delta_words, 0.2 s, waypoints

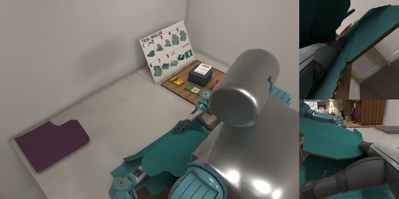R 230 981 800, 6 71 -70, -95 -18 -26, 96, tips 75 -29 98, 26 143 98, 6 157 97. L -8 1052 608, 25 90 35, -54 43 -73, 29, tips 55 -104 74, 27 -144 96, 6 -154 101. Base. Camera 1818, 0 67 74, 100 0 0

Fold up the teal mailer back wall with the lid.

R right 5 down 7 near 4 ccw 2 tipright 2t499500500i492505493m498488513 L right 1 down 17 near 6 tipnear 5 cw 1 tipleft 3 close 15t500500501i495512511m506523519 B500500500
